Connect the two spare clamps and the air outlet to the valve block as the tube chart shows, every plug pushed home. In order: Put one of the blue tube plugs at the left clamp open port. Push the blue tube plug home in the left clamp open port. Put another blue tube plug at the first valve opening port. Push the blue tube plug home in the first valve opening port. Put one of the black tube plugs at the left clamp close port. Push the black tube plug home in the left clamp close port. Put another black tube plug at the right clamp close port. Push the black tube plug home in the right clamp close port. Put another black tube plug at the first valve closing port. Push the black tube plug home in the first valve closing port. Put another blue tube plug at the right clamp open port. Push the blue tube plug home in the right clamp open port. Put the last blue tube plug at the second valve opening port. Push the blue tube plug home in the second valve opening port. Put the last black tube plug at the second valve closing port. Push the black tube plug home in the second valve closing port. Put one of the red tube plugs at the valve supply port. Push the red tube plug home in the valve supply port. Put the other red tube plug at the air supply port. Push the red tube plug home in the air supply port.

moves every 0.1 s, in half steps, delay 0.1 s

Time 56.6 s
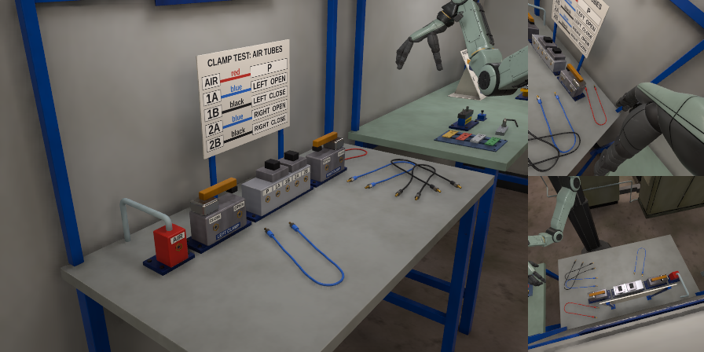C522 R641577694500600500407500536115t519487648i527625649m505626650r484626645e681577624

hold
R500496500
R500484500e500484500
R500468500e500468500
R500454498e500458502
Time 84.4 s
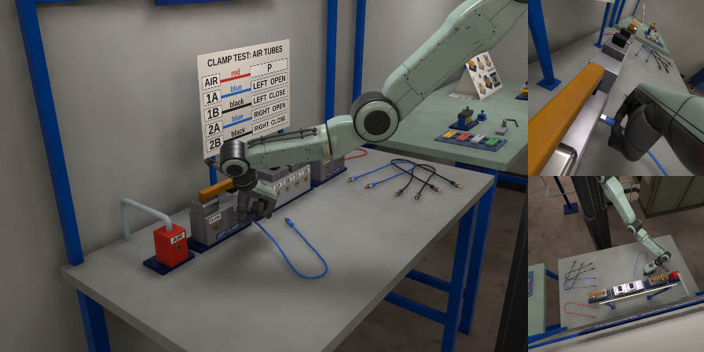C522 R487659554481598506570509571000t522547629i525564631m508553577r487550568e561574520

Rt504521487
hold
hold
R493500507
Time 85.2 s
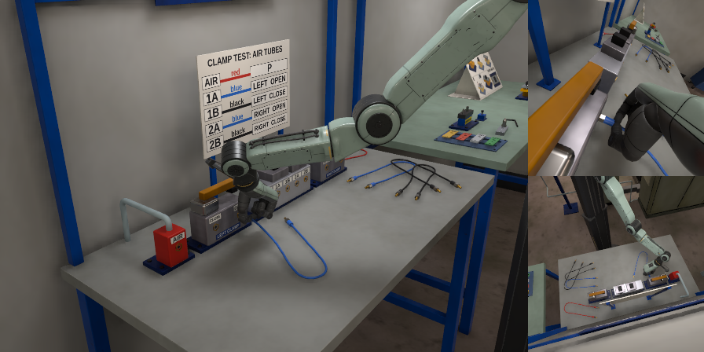C522 R488659554480598506570510571000t522547629i525564630m508554576r487552568e563576519

R506500497t503519488i504482488
R503500495t503520488i504481488
Rt503521487i504480487
hold
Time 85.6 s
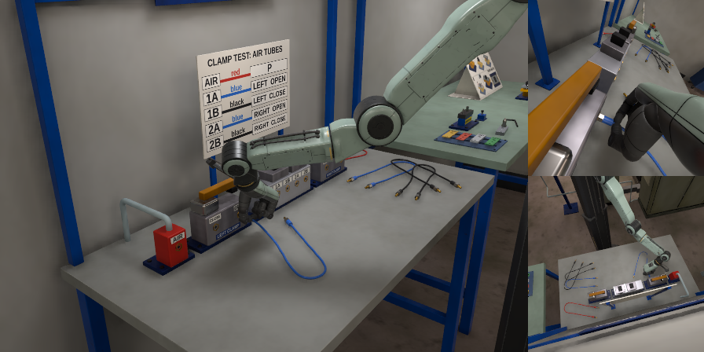C522 R488659554480598506570510571000t522547629i525563630m508554576r487552568e563577519

R504500499i504481487
R502500500t502514491i502488491m500499503r500498502
R500500500t501500497i500503497m500498509r500497507
R502500500t500489501i498513500m500499508r500498507
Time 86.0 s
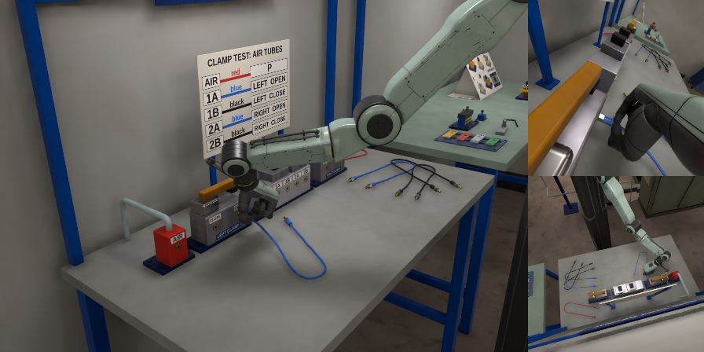C522 R488659554480598506570510571000t522547629i526563630m508554576r487552568e563576519

R504496499t500487501i497514500m500500507r500499507
R506486497t499488501i497512501m500500507r500499506
R508474497t500496500i499504501
R517468503500506500500
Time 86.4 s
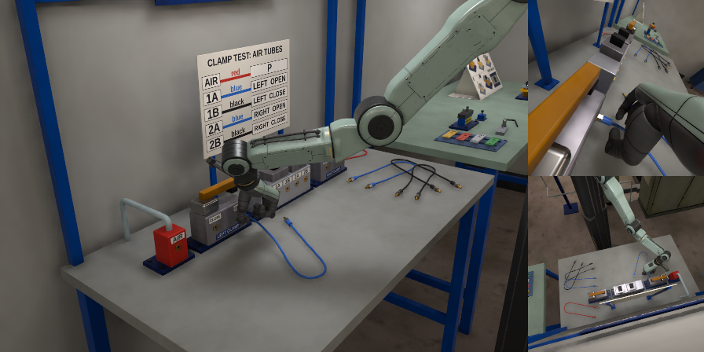C522 R489657553480598506570510571011t522535629i523578630m508552587r487549577e564577519

R531472515502514498500
R550490530503522493500t500501500i500499500
R564510544503528491500
R565524548503532491500
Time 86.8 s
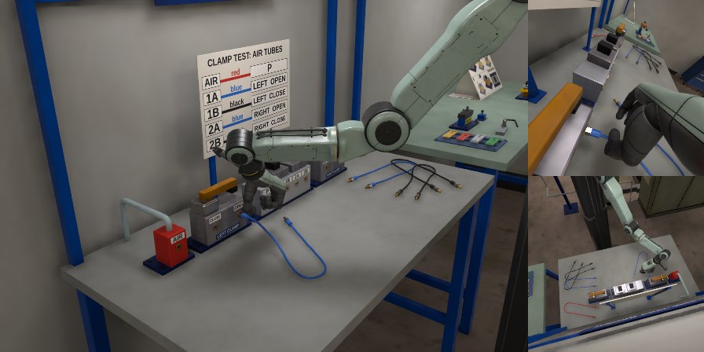C522 R496652557483598508577508564012t522535629i523578631m508552590r487548579e569581520

R560528547503532491500
R553528540501526492500
R542528532501522494500
R528526520501516496500
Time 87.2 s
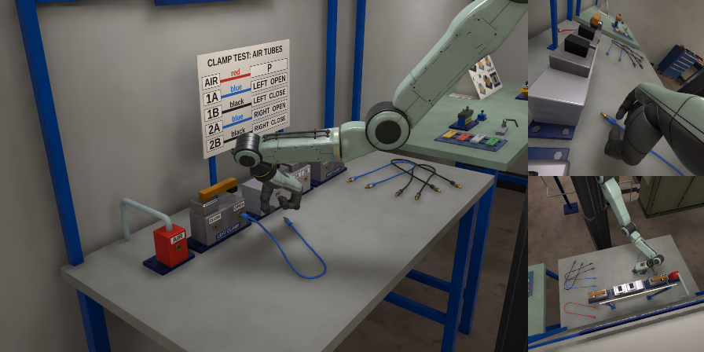C522 R509658567491599513589502545011t522535629i523578631m508552590r487548579e571582526

R514522510502508498500
R505512503
R500504500500502498500
hold
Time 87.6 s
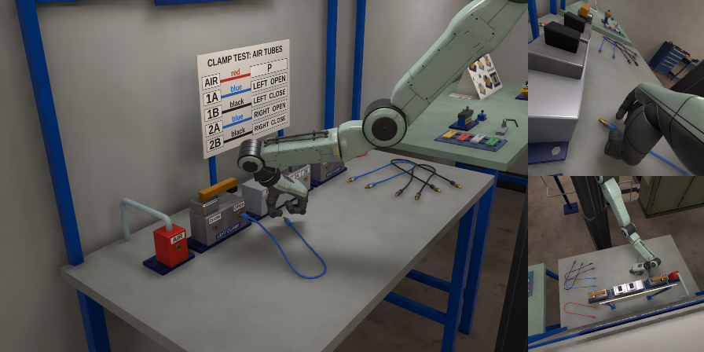C522 R513662570494599514593500538011t522535629i523578631m508552590r487548579e570581528

R500500500500500500500
hold
hold
R506512501500502500500
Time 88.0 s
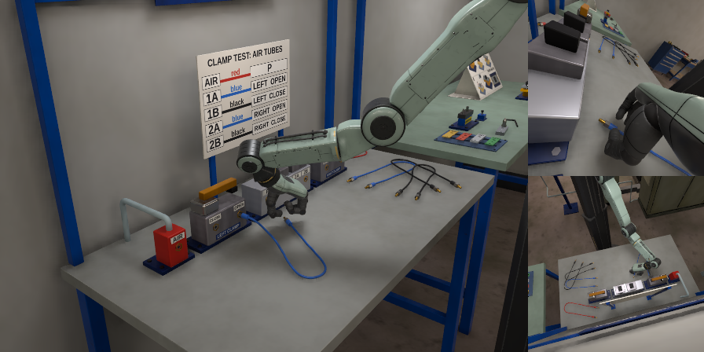C522 R513663570495599514593500537011t522535629i523578631m508552590r487548579e569580528

R511526502500504500500
R509532503500504500500
R507530503500504500500
R504524501
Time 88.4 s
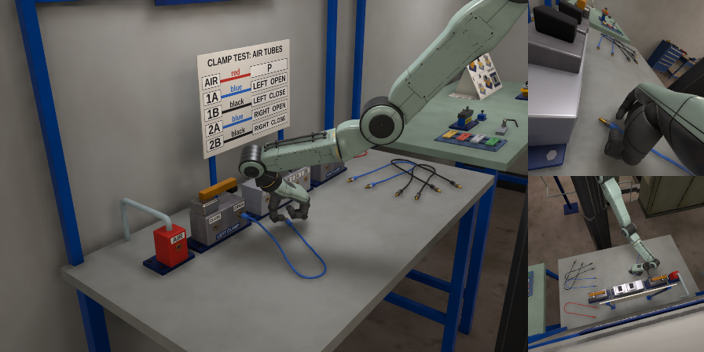C522 R515667570495599514594500535011t522535629i523578631m508552590r487548579e568579529

R502518500
hold
hold
hold
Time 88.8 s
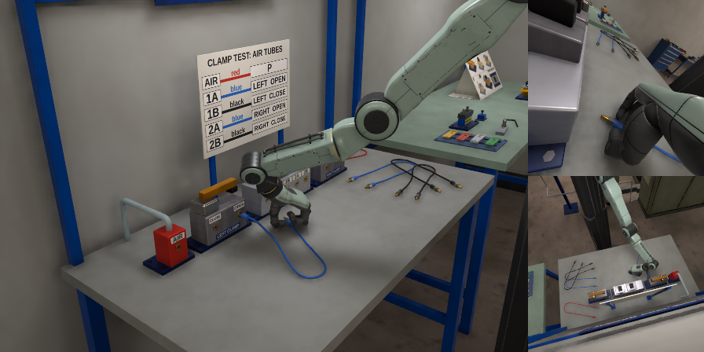C522 R516671571495599514594500534011t522535629i523578631m508552590r487548579e566577530

Rt500502500i501496500
Rt500504500i501495500
Ri501495500
Rt500503500i500495500
Ri500495500
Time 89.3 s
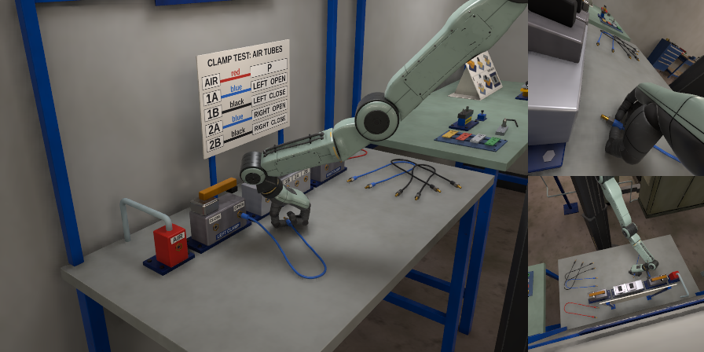C522 R516671571495599514594500534005t522538629i524573631m508552590r487548579e566577530

Rt500502500i500495500
Rt500498500i500499500
Rt500504498i501495497m500500498r500500499
Rt501510495i502490494m500499496r500500496
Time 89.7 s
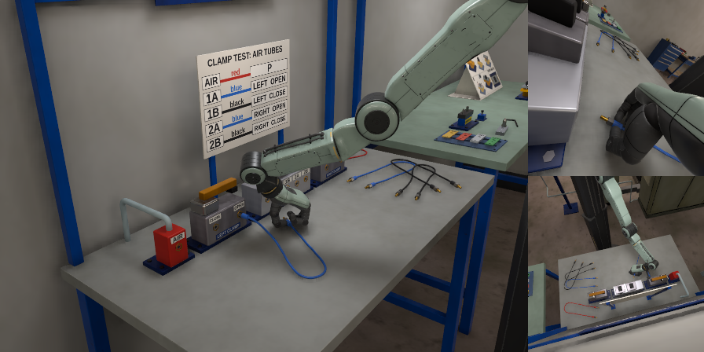C522 R516671571495599514594500534002t522539629i524569631m508552590r487548579e566577530

Rt502515493i503487492
R498492500m500500496r500500496
R500480500t502515493i502486493m500500496r500500497
R502470502500496502500m500500496r500500497
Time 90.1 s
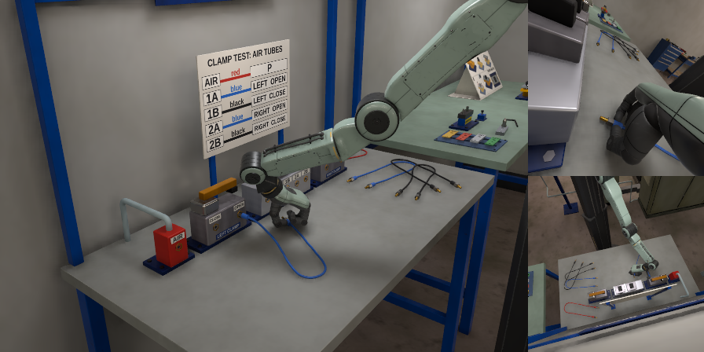C522 R515671571495599514594500534000t522541627i526567629m508552586r487548575e566578530

R507468505498490502500m500500496r500501497
R512468508496484503500m500500496r500501497
R520470511497478505500
R525472514497474507500t505515493m500500497r500501497
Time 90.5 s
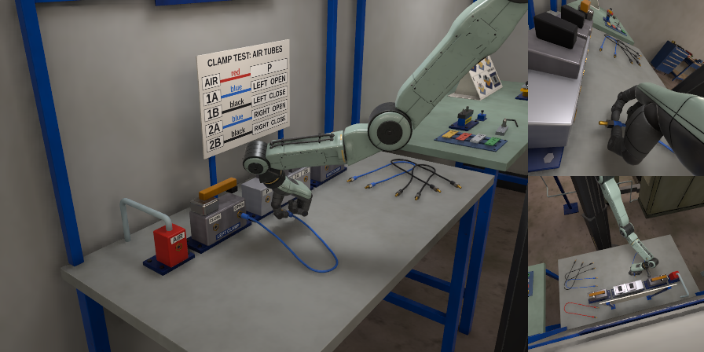C522 R517664571492599512591502541000t521542628i532566630m508552580r487549571e575584528

R531476517497470507500
R538478522497466507500i496487492m500501498
R540480524497468507500t505515493r499502499
R536484520497472505500
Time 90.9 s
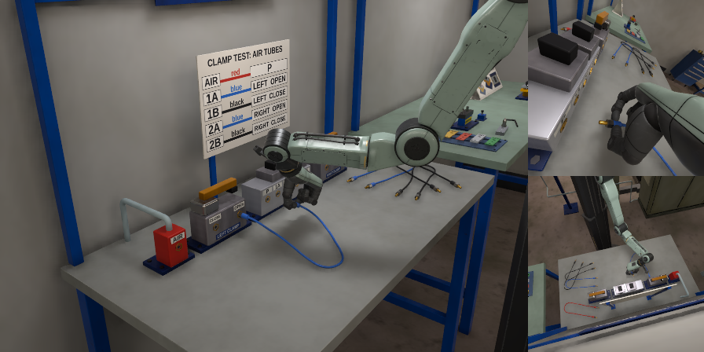C522 R523658575485599507580508560000t521542628i530566630m508552577r487550568e592594525

R522492513498480502500m500502499r500501499
R509498505
hold
hold
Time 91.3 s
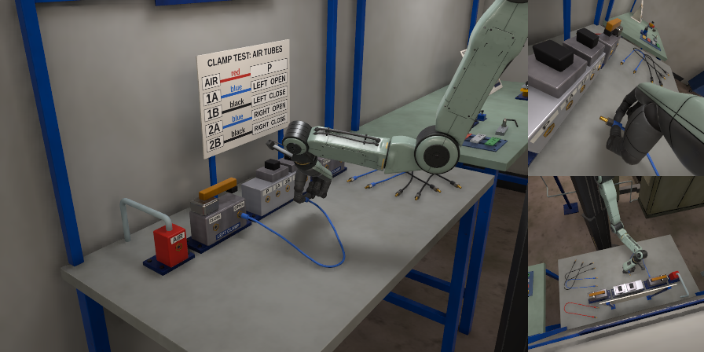C522 R528656578482598502570511571000t523541628i526567630m508554576r486552567e601597524

hold
R486502512498500498500
R472506525495500497500
R463510533495500495500t504515492i502487492
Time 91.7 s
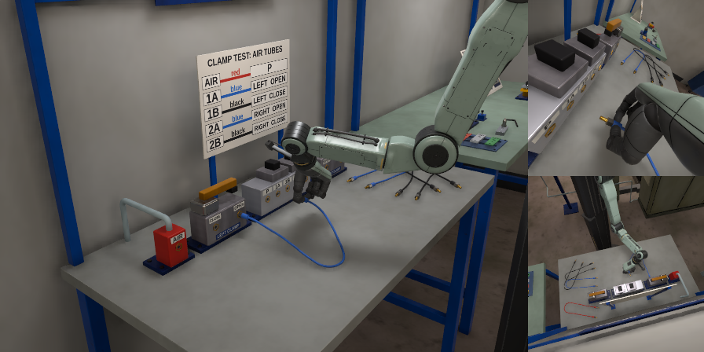C522 R527656579483598502570511571000t523541628i526567630m508554576r486552567e599596525

R461508533495500495500
R466504528497500496500
R475500520
R484498515500500500500
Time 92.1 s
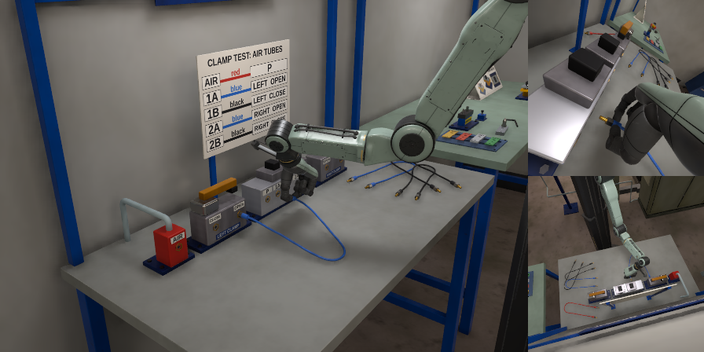C522 R519658586486599498570511570000t524541628i528567631m508555576r486552567e588591531

R487498510
R487500508500500500500
R489500508
R489498510
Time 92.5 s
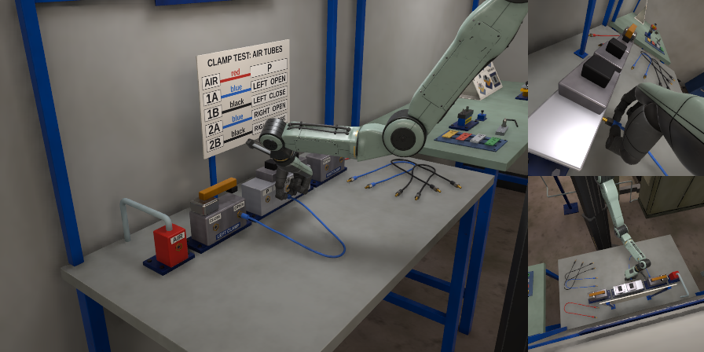C522 R516658588487599498571511570000t524541628i528567631m508555576r486552567e584589533

R487498510
hold
R494498503
hold
